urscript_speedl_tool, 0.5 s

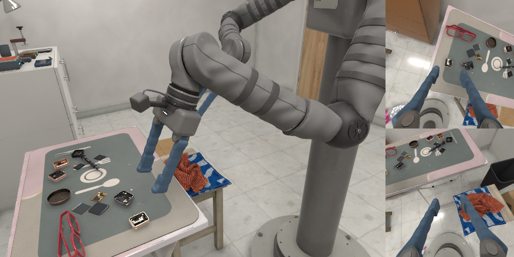R -21 335 820, -61 76 -20, -30 0 95, 56. L -101 313 442, -41 90 -12, -54 -13 83, 57. Camera 1128, -2 43 90, 100 6 0

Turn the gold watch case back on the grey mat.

speedl(in_tool([0.000, 0.000, 0.000, 0.00, 0.00, 0.00]), a=5) # right
rq_move(139) # right
speedl(in_tool([-0.002, -0.001, -0.009, -0.01, 0.00, 0.00]), a=5) # left
rq_move(139) # left
